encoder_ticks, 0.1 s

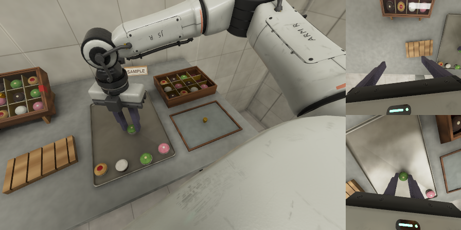R joints 106 24 -107 99 -76 78 111, 443 -78 31, 0 0 -100, -64 -77 0, 34. L joints 129 45 -113 85 -64 98 -144, 484 290 202, 0 0 -100, 0 -100 0, 128. Torso joints 285. Head -33 49. Camera 135 -43 410, 55 -36 -76, -55 -84 0
3258,2323,835,3175,1179,2940,3312,34,3516,2564,760,3016,1319,3167,410,128,285,1668,2607

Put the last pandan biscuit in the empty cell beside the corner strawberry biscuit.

3274,2334,845,3175,1194,2958,3308,33,3516,2564,760,3016,1319,3166,410,128,285,1668,2607
